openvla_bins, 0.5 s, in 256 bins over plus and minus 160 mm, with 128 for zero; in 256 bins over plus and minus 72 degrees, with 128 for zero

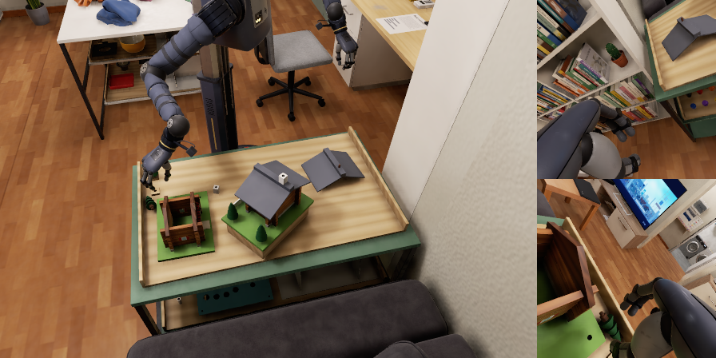R -384 10 1345, -11 66 74, -74 45 -51, 42, tips 15 18 124, 23 76 126, 6 75 125, -10 40 67, -21 39 59. L 332 -511 1712, 1 67 74, -57 -61 55, 24, tips 15 -27 124, 24 -66 125, 6 -66 125, -10 -40 66, -21 -39 60. Base. Camera 1144, -1 -67 -74

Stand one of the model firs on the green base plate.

107 160 140 115 127 137 60 128 135 128 128 119 128 128 120 128 128 129 128 128 128 128 128 128 128 128 128 128 64 128 128 128 128 128 128 128 128 128 128 128 128 128 128 128 128 128 128
